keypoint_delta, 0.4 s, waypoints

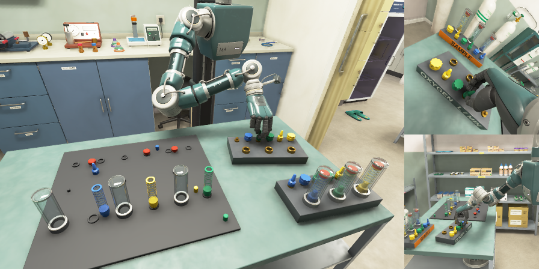R 230 432 650, 2 100 -7, 25 -7 -96, 14, tips 15 33 124, 24 62 125, 7 61 125, -10 40 66, -21 39 60. Base. Camera 501, 2 57 82, 100 -4 0

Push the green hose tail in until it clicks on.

R500507500502499492498500508t500505499i500496500m500495499r500500499l500500499 B500500500
